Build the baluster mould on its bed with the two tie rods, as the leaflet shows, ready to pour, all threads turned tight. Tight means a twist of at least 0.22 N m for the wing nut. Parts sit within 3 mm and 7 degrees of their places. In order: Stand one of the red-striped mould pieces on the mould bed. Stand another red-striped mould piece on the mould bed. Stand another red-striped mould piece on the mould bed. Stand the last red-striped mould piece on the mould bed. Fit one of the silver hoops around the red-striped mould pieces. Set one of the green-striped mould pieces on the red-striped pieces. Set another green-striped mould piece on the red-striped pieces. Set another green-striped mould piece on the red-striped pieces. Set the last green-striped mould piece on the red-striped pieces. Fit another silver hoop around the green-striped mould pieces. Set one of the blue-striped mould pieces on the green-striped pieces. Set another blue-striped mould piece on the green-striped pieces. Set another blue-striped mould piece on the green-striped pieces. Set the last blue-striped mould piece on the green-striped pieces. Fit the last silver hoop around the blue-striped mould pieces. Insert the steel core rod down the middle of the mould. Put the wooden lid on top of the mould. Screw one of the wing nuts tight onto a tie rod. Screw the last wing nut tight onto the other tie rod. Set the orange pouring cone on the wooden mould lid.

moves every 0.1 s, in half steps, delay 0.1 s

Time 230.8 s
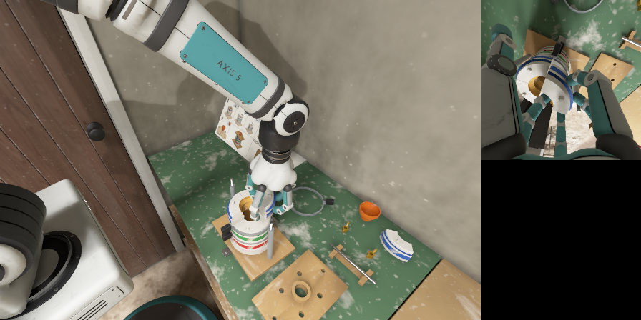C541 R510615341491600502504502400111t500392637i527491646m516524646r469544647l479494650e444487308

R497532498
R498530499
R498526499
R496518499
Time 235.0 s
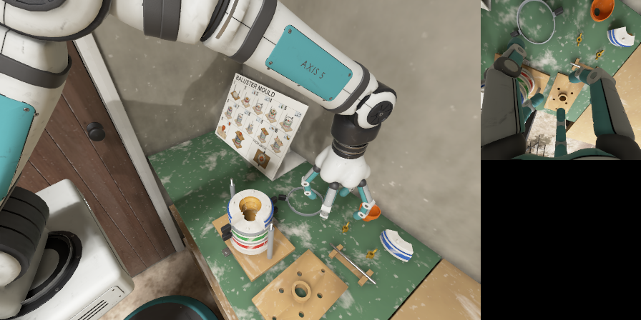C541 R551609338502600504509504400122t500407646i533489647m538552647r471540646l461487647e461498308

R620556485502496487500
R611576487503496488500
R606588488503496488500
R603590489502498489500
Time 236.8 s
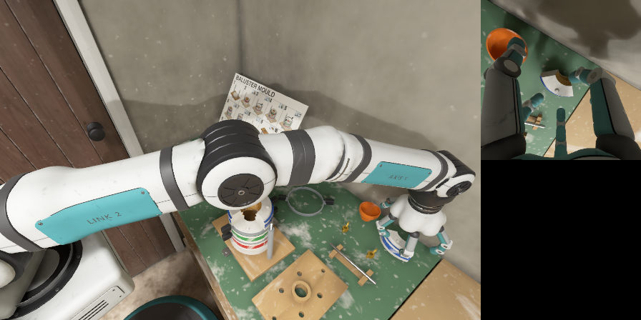C541 R600643332517598508515506401122t500407646i533489647m538552647r471540646l461487647e493553308

hold
R497496501
hold
hold
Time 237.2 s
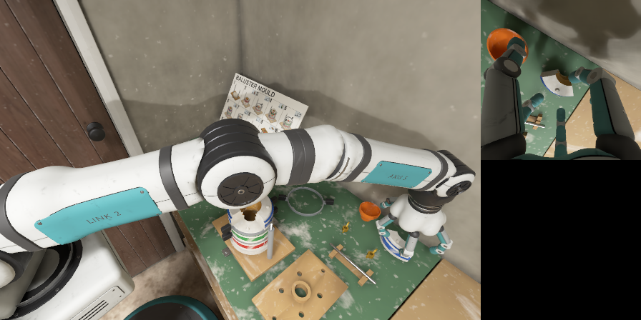C541 R600643333517598508515506401122t500407646i533489647m538552647r471540646l461487647e493553308

Rt500505501i494502500m505507500r505493501
Rt500515504m506508499
Rt500516504m508511498r504494500
Rt500515503i498501500m507510498
Rt500512501m506508498
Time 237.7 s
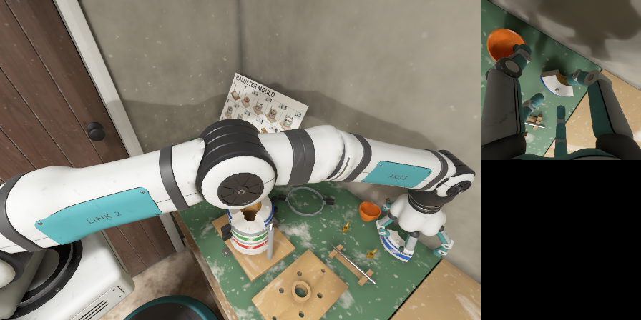C541 R600643333517598508515506401115t500420649i528491647m544560646r476534647l461487647e493553308

Rt500510500m504506499
Rt500509499m504505499
Rt500509498m503505499
Rt500509498m503505499
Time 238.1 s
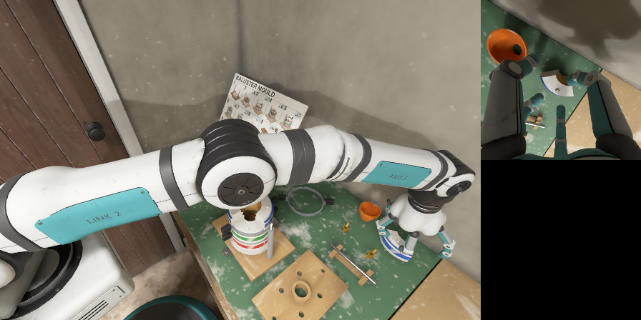C541 R600643333517598508515506401112t500434650i527491647m551569645r476533647l461487647e493553308

Rt500509498m503504499
Rt500506498m503504499
Rm503504499
R496498499m503504499
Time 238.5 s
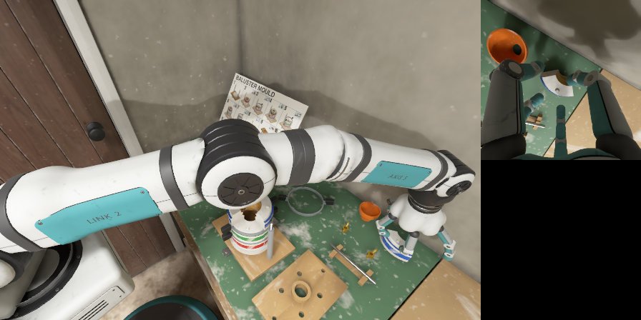C541 R600643333517598508515506401109t500446647i527491647m555575643r476533647l461487647e493553308

R496502499m503504498
R497510498m503504498
R497524498m503504498
R495536497
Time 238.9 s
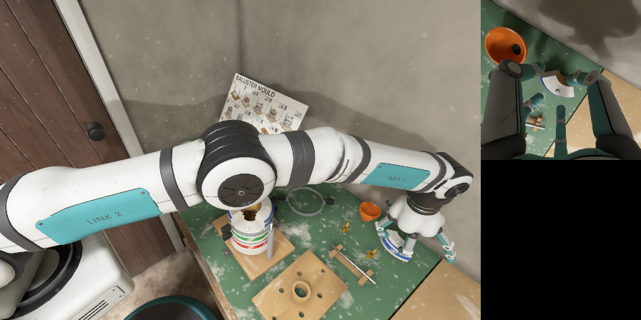C541 R600645332517598508515506401113t500447646i527491647m558580641r476533647l461487647e493553308

R497542498
R497542498m501501500
R497530501
R497516501
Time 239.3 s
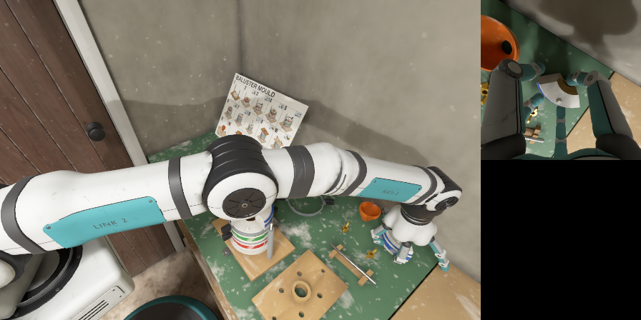C541 R600654332517598508515506401115t500447646i527491647m560583640r476533647l461487647e494559308

hold
hold
hold
Ri495502501r504494500l508502500
hold
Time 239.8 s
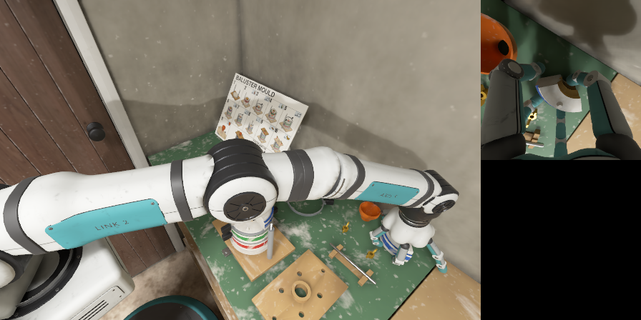C541 R600655332517598508515506401115t500447646i527491647m561583640r476533647l461487647e494561308

Ri495502501r504495500
Ri495501500r502497500l503501500
Ri494501500
Ri493502499
